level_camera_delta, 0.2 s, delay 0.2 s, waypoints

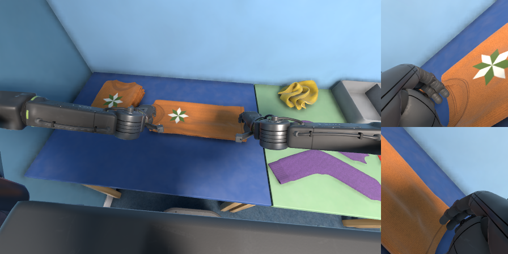R 199 507 321, 1 99 14, -2 -14 99, 44, tips 13 11 104, 18 68 105, 4 68 105, -10 69 102, -23 70 92. L -149 507 351, 1 99 14, -1 14 -99, 44, tips 13 -11 105, 17 -68 105, 3 -68 105, -10 -68 102, -23 -70 92. Base. Head 4 57. Camera 1367, 0 84 54, 100 0 0

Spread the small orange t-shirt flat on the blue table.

R485497515499484499501t500500500i500500500m500500500r500500500l500500500 L516498500499488499501t500500500i500500500m500500500r500500500l500501500 B500500500 E499500
